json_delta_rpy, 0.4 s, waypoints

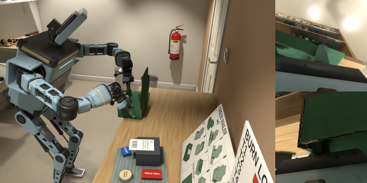R 634 -105 866, 59 0 -80, 0 100 0, 9. L 531 174 878, 12 -19 -97, 0 98 -19, 0. Base. Camera 892 -1217 1605, -19 87 -45, 98 21 0

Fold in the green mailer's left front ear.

{"right": {"position": {"x": 0.0, "y": 0.4, "z": -3.3}, "rotation": {"roll": 0.1, "pitch": -0.5, "yaw": 0.4}, "grip": 0.00}, "left": {"position": {"x": 34.9, "y": -12.3, "z": 1.8}, "rotation": {"roll": -0.1, "pitch": 3.7, "yaw": -0.5}}}
